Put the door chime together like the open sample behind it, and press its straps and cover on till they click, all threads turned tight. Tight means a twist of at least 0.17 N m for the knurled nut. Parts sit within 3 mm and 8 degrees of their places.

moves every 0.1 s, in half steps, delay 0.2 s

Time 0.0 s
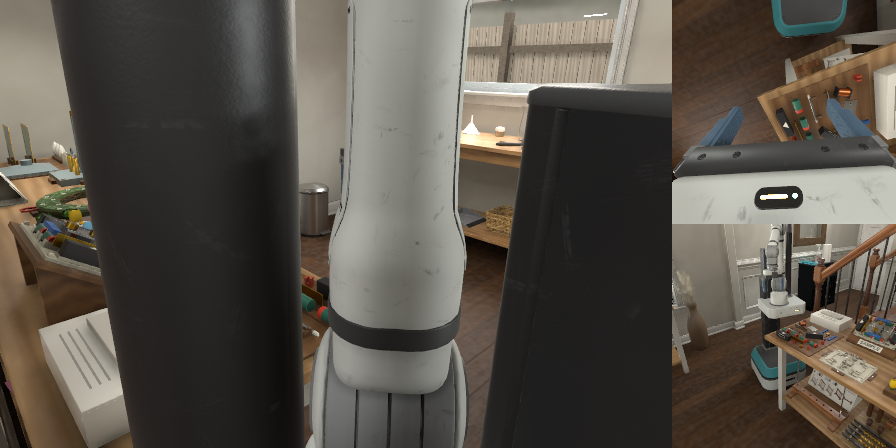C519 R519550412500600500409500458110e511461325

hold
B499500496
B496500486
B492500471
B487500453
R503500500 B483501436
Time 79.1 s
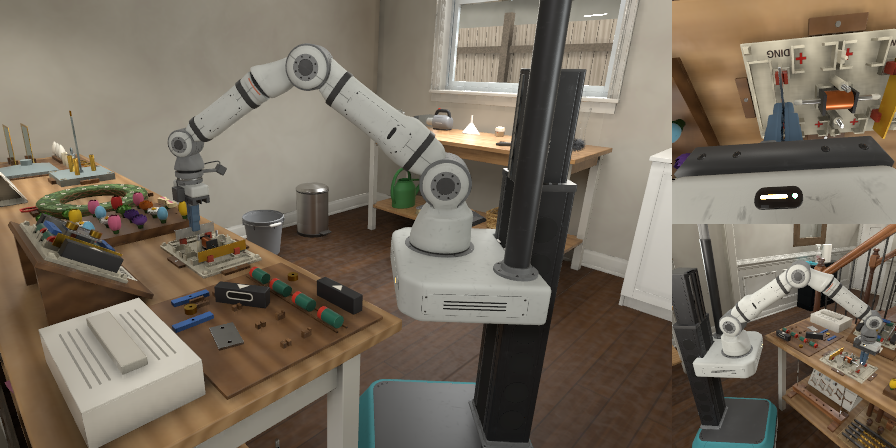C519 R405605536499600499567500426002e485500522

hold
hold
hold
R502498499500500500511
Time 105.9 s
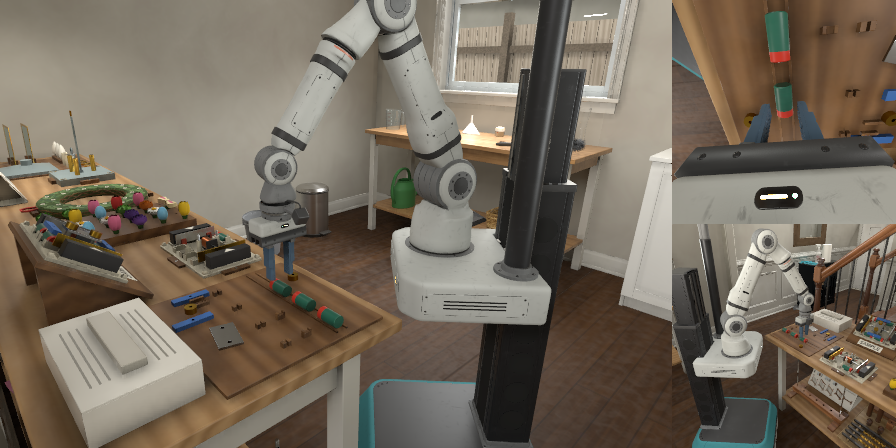C519 R471605467500600500426500433034e522471489

R499530498
R500528500
R500522500500500500466
R501512502
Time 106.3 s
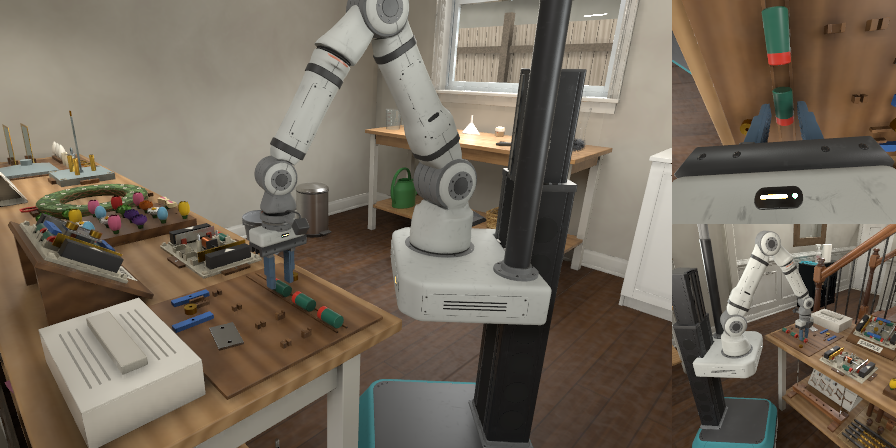C519 R471610466500600500426500433034e518474487

R500504500
hold
hold
hold
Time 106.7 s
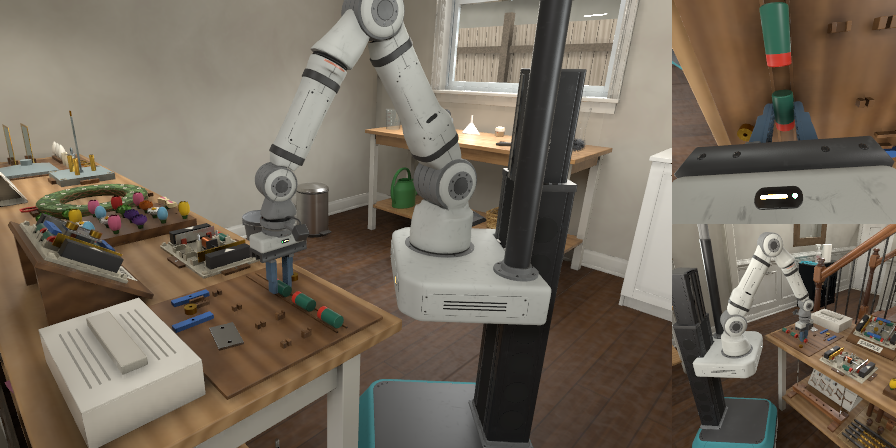C519 R471612466500600500426500433024e517475487

R500496500
R500484500
R498468501
R497444508
R490428516
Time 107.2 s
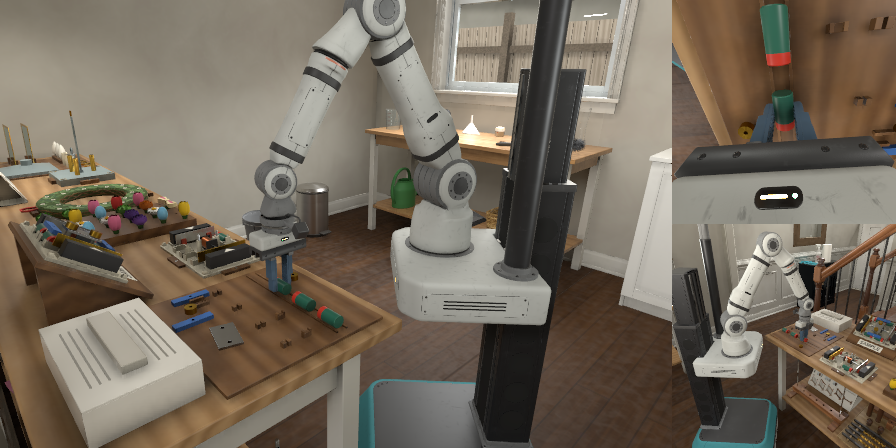C519 R471608466500600500426500433024e519473488

R474440544
R455468571
R439490595
R433496606
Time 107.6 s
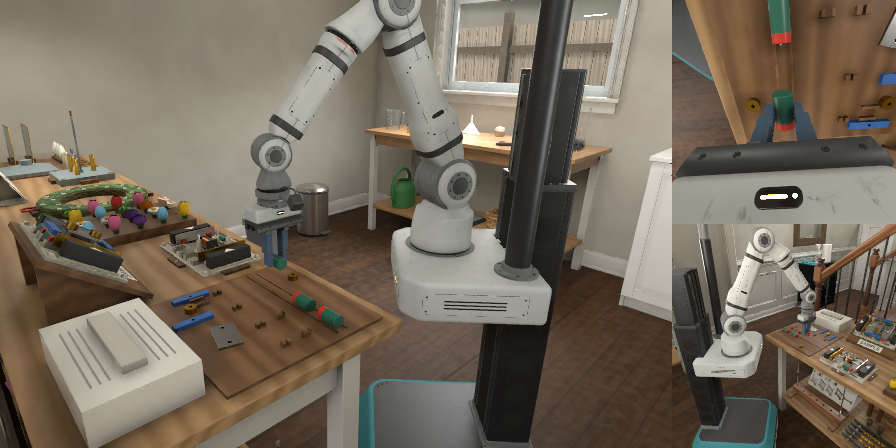C519 R466597475500600499426499433024e524469495

R430500611
R428500613
R428502613
R430500611
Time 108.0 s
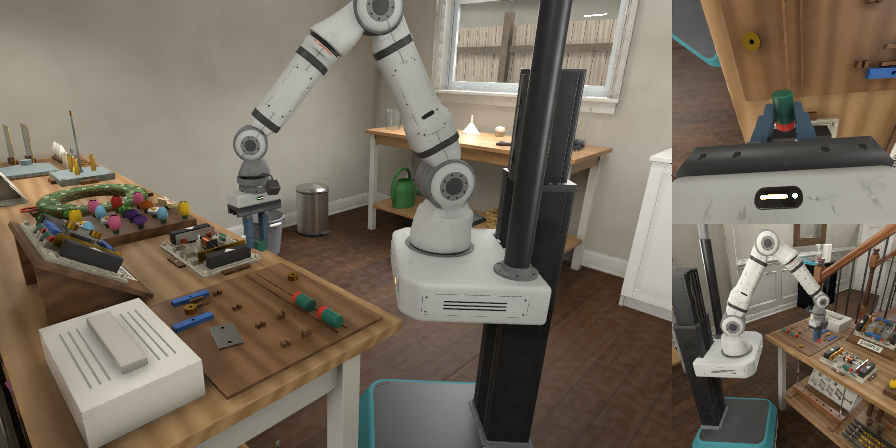C519 R452597497500600499426499433024e517472503

R431502610
R436508600
R452524576
R468540549
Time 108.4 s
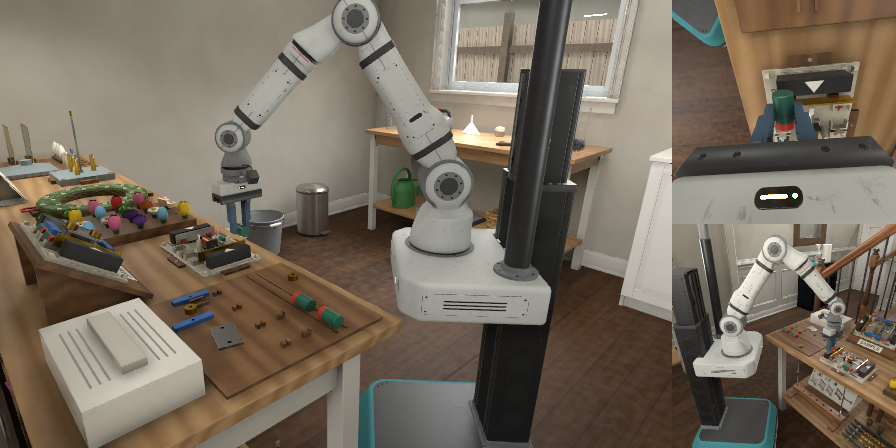C519 R436598521500600499426499433024e507478513

R486544523
R495538507
R500522500
hold
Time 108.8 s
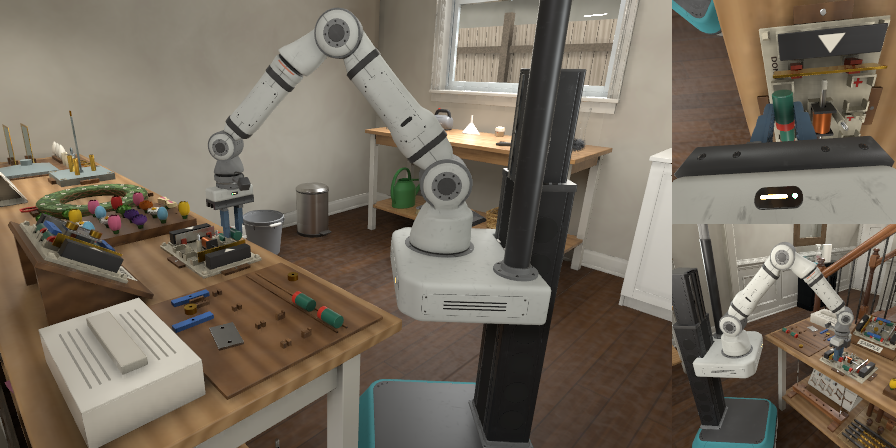C519 R434605526500600500426500433024e500483516

hold
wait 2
R502502499
R502506499
R502510499
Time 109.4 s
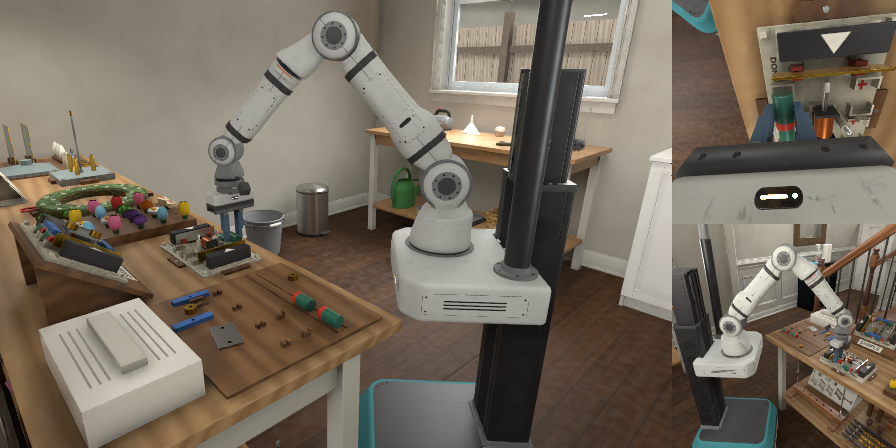C519 R434607526500600500426500433024e500484516

R500510500
R500514500
R500516500
R500520500
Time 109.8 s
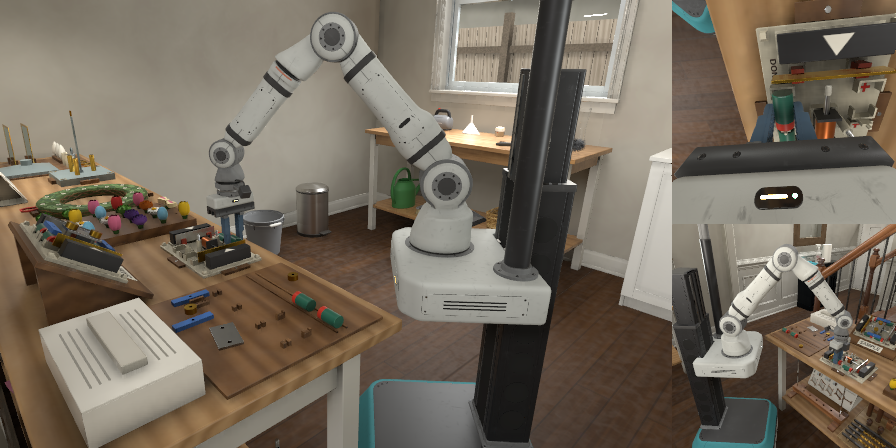C519 R434609526500600500426500433024e498485516

R500518500
R500514500
hold
hold
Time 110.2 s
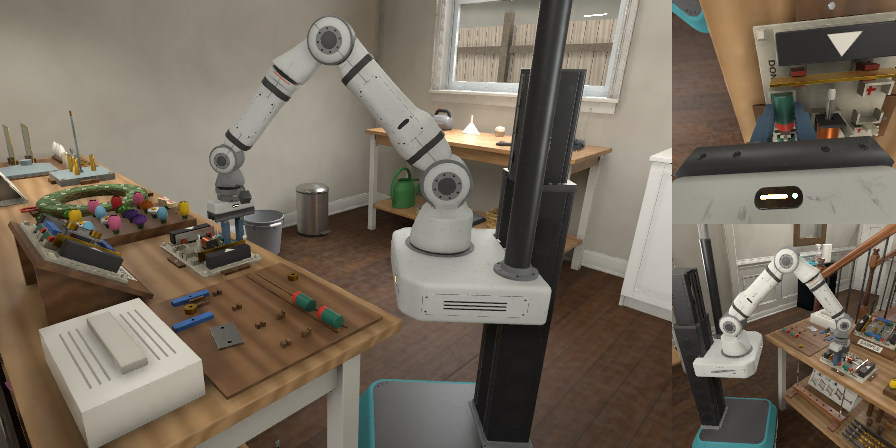C519 R434612526500600500426500433024e497486517

R500508500500500500510
R500508500500500500506
hold
R500506500
R500492500
R500478500
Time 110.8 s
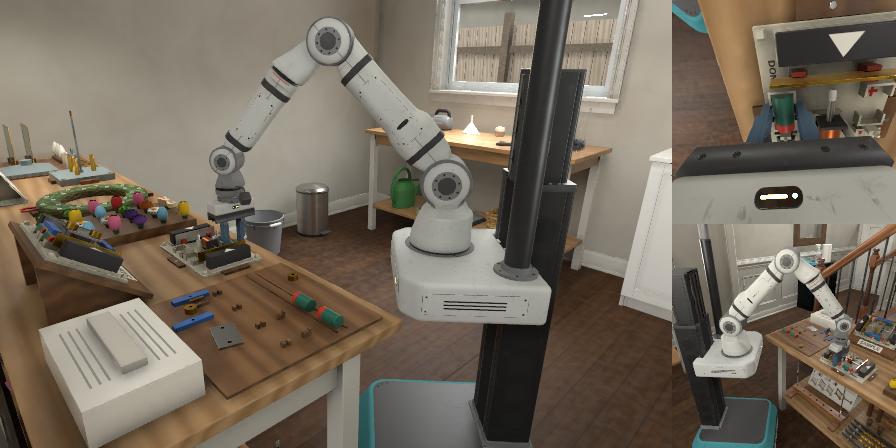C519 R434613526500600500426500433030e496487517

R503460497
R506444492
R519444476
R535458449
